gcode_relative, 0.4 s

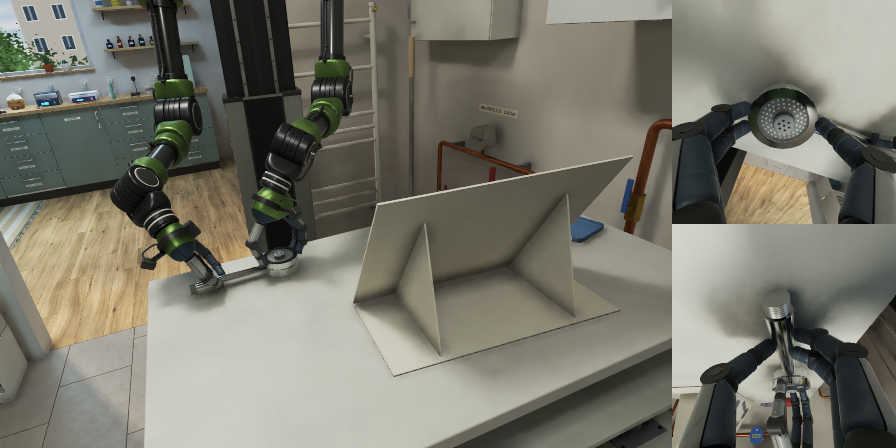R 541 -187 23, -6 47 -88, -99 -14 0, 15, tips 0 -17 145, 12 17 146, -12 14 145. L 519 -48 42, 0 0 -100, 46 -89 0, 69, tips 0 43 143, 12 -43 145, -12 -43 145. Base. Camera 1327 -82 480, -89 18 -43, 23 97 -8

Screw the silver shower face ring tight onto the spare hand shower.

T1 G91 G1 X0.0 Y0.0 Z0.0 A0.0 B0.0 C0.0 S0.6
T2 G91 G1 X0.3 Y-0.3 Z-0.3 A0.3 B0.0 C-43.3 S54.3
T2 M100 (index) 0.0 -1.0 0.6
